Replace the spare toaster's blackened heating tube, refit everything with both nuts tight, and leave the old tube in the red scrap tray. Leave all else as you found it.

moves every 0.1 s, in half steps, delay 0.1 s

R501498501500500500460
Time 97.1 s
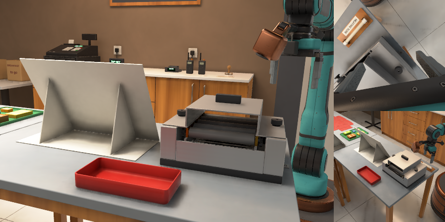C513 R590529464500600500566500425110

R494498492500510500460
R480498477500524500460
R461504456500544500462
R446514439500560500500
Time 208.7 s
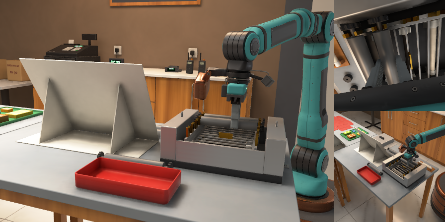C513 R552561466501600500468500405027

R495424510
R474422534
R449436560
R428466586
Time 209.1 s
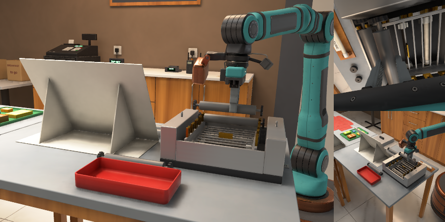C513 R549548469500600500468500405027

R418494595
R418514600501502502500
R418518600
R418520600
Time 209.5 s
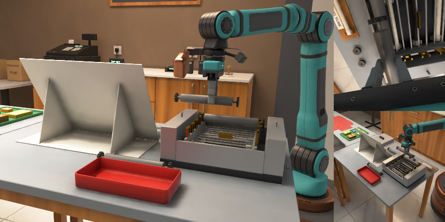C513 R535547486501600500467500406027

R416520601
R417520601
R417520601
R416520599
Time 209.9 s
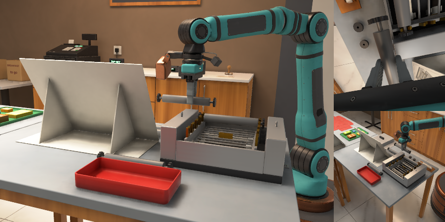C513 R522550501501600500467500406027

R416524599
R420538593
R430558586
R448584563
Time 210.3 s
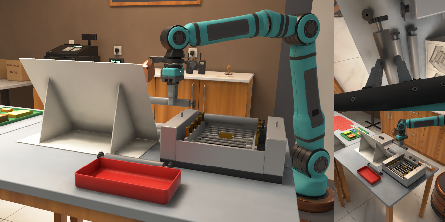C513 R505556521501600500467500406027

R466602542
R485604518
R496588508
R503560501
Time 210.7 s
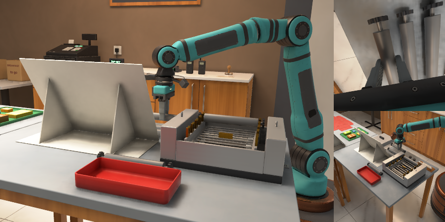C513 R499574528501600500467500406027

R504534501
R502512499
hold
hold
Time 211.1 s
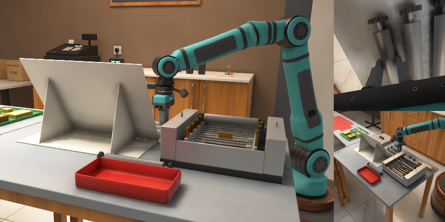C513 R499581528500600500467500406027

R502500499500498500510
hold
hold
hold
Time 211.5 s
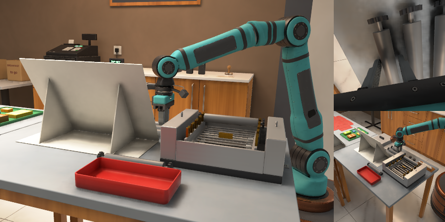C513 R499581528500600500468500405037

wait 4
R504496499
hold
hold
hold
R504468499
R506436498
R515400489
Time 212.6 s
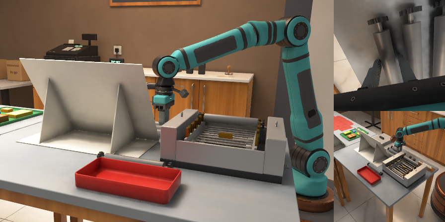C513 R499580528500600500468500405037

R530388475
R550394455
R570408440
R585428427
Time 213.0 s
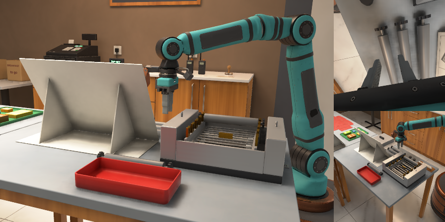C513 R503562524500600500468500405037

R593444419
R597460414
R600468411
R602476410
